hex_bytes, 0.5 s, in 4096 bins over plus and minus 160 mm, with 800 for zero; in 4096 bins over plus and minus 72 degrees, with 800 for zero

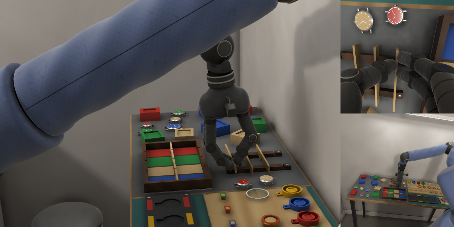R 118 514 1203, 12 99 1, -99 12 -6, 0, tips 0 -12 176, 15 9 178, -15 9 178. Base. Camera 550, -1 32 95, 100 5 0

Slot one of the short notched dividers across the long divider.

829A345927B380FAD3FFF800800800800800800800800800800800800
